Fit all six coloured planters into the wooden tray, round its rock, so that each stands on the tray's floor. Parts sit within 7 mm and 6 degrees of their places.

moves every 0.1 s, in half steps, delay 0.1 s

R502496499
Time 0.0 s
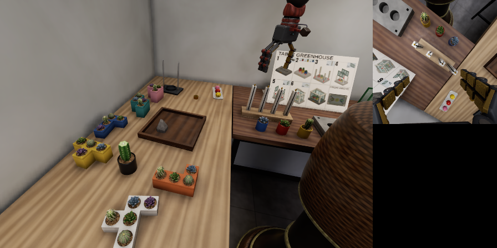C535 R601558448500600501409500458132e625414378

B503503500
R501498497 B509512500
B518524500
B526534500
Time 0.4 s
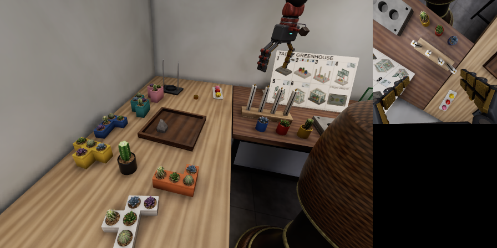C535 R599558449499600500409500458132e623414379

R489498499 B531540500
B532543500
B531541499
B527535499
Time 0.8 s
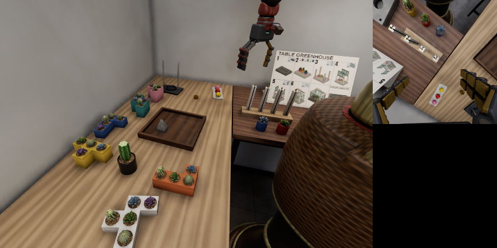C535 R573559454500600500409500458132e599414384

B520525500
B511514500
hold
hold
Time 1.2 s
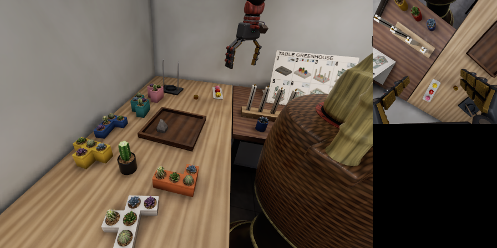C535 R566558456500600500409500458132e591414386

hold
hold
hold
hold
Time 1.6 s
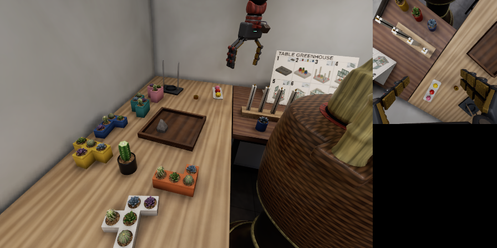C535 R566558456500600500409500458132e590414386

hold
hold
R503498497500500500460
R494502496
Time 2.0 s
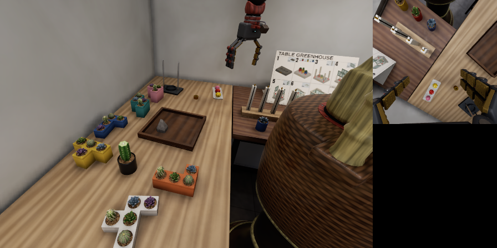C535 R566558456500600500409500458132e590414386

R480506492500502500500
R457510485500506500500
R433514474500508500500
R409516465500510500500
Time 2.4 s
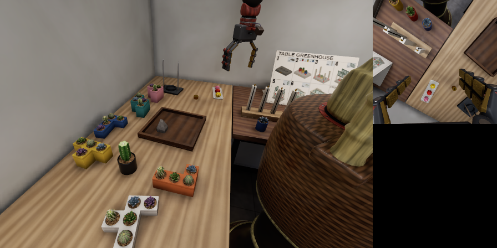C535 R557561453501600500408501461119e586416387

R396516458501512502500
R390518458501514502500
R388520459501514502500
R388522459499514503500
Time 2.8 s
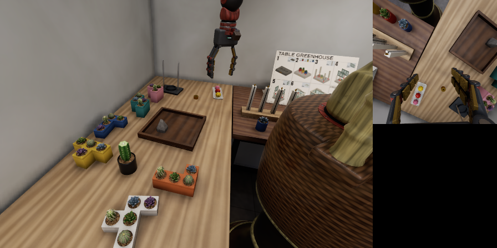C535 R534565445501600501404501471092e574419386

R387522457499514503500
R388520459499514503500
R388520459501512502500
R388522459501512504500
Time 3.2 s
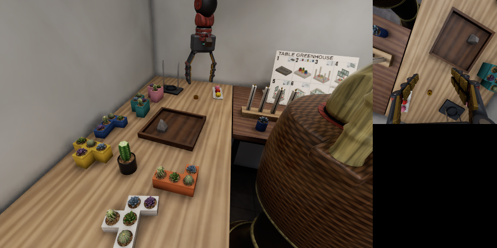C535 R510570436501600500402501480092e560425384

R387522457501514504500
R387522457499514503500
R388522459499514503500
R386522461499514503500
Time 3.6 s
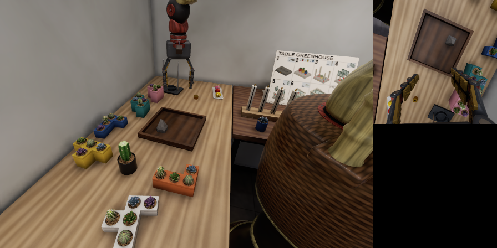C535 R489575428501600500401501489092e549431383

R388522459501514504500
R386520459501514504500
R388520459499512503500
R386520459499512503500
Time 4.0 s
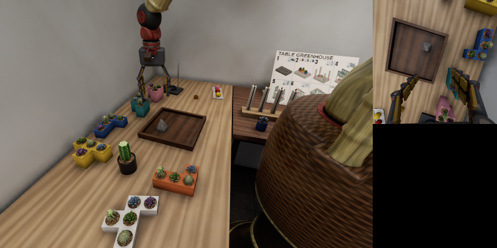C535 R462581419501600500400501500092e532444379

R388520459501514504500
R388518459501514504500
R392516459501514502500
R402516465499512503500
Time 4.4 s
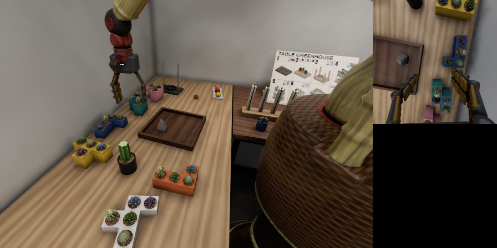C535 R438586410501600500401501510092e518457375

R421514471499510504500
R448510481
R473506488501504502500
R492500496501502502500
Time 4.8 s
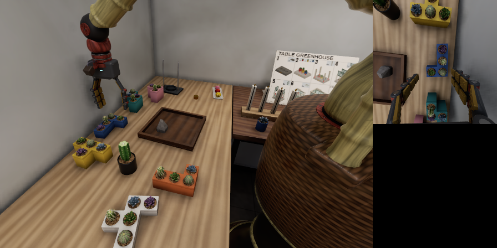C535 R425589405500600500401500515092e512467372

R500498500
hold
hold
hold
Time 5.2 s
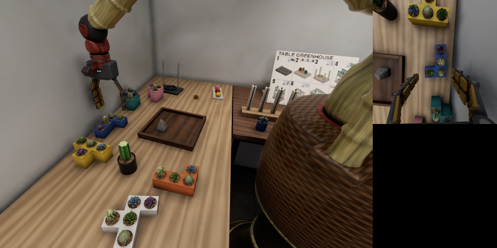C535 R425589406500600500401500515092e511468373

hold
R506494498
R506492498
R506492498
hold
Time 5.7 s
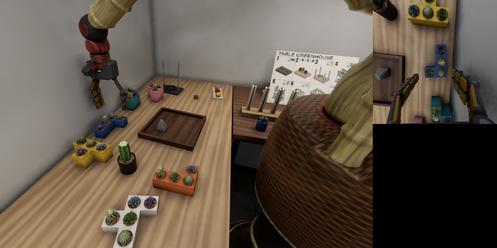C535 R425589405499600500401499515092e512467372

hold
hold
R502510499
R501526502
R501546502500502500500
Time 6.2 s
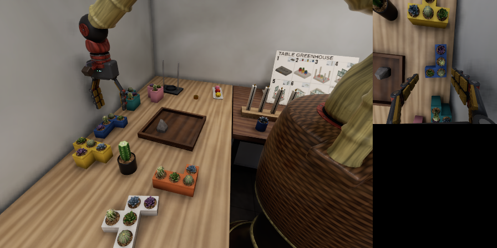C535 R425591406500600500401499515092e511470373

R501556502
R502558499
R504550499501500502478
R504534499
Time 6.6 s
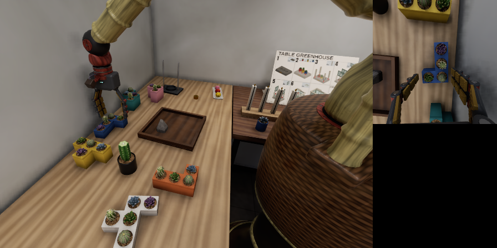C535 R424603406500600500401500516092e509478374

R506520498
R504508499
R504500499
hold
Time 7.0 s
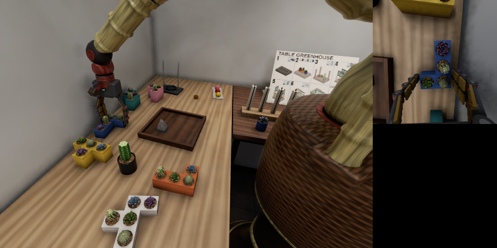C535 R424607406499600500401499516082e508480374

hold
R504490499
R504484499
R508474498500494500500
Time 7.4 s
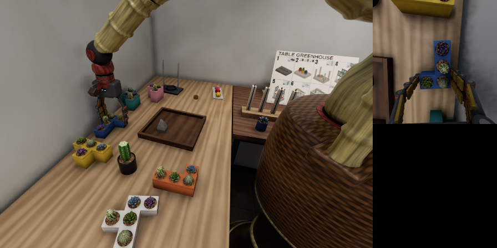C535 R424607406499600500401499516082e508480374

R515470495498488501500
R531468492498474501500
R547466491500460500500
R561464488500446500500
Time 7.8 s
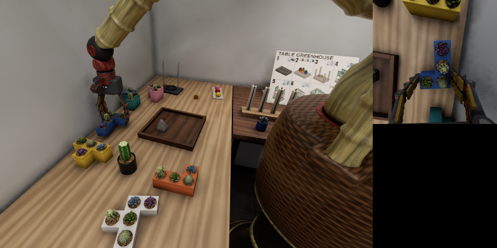C535 R427603405499600500400499506082e510474374

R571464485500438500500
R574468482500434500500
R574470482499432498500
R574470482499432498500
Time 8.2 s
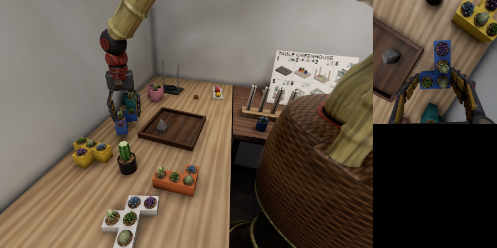C535 R443597402498600500409499458082e519457372

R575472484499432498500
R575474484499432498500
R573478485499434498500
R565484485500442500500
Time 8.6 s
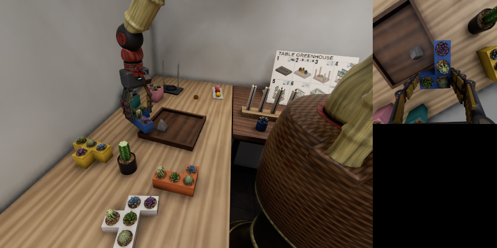C535 R458592399499600500440500420082e527446370

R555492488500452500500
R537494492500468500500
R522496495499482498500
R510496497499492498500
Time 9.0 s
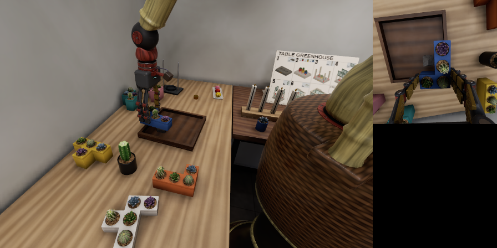C535 R467591397498600500467500406082e531442369

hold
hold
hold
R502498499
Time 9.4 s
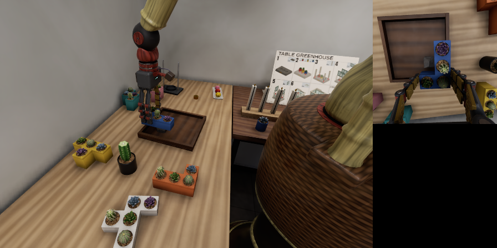C535 R468592397499600500469500405082e531442369

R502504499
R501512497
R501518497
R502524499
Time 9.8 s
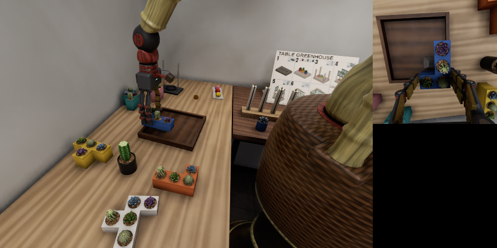C535 R468594397500600500469500405082e530444370

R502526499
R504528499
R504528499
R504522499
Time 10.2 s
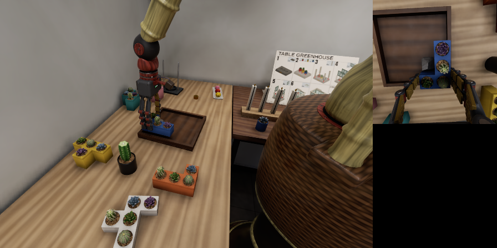C535 R468601397500600500469500405082e527449371

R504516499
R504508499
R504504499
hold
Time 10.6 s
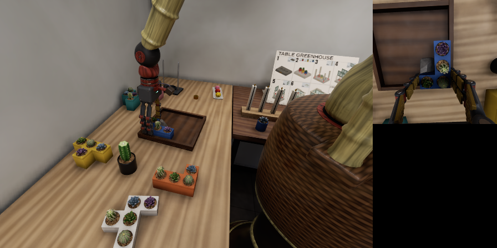C535 R468605397499600500469500405082e526451372

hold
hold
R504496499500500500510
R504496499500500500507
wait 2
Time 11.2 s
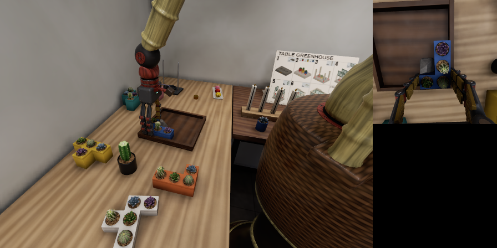C535 R468606397499600500469500405082e526452372

hold
hold
hold
hold
R502474499
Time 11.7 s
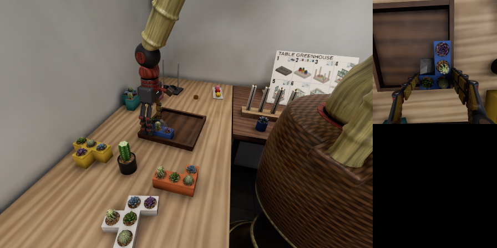C535 R468606397499600500469500405089e526452372

R502450499
R502432499
R502432499500500500511
R496442508
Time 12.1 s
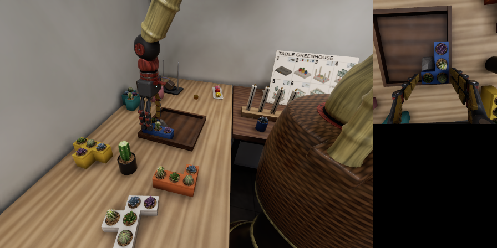C535 R468598397499600500469500405089e529446370

R489456518500498500500
R473468540501498504500
R458474564502496506500
R444480586502496508500
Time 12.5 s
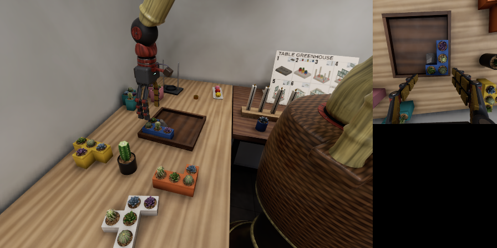C535 R463588403497600501470500405100e531443373

R434484599503494510500
R430488607503494510500
R430490607504494511500
R429492605504494511500
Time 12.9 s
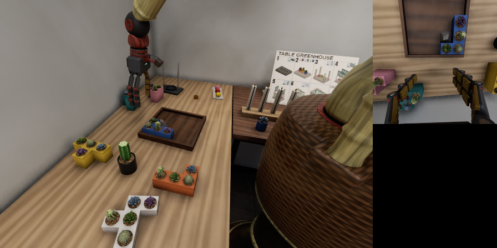C535 R449585424492600502474500403100e527453383

R432494602504494511500
R439494591504494511500
R449496577503496510500
R466496551502498508500
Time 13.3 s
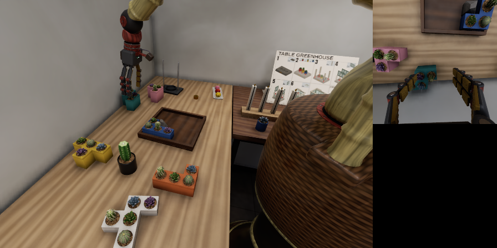C535 R436585442486599502478499402100e524463391

R484496528
R497494509
hold
hold
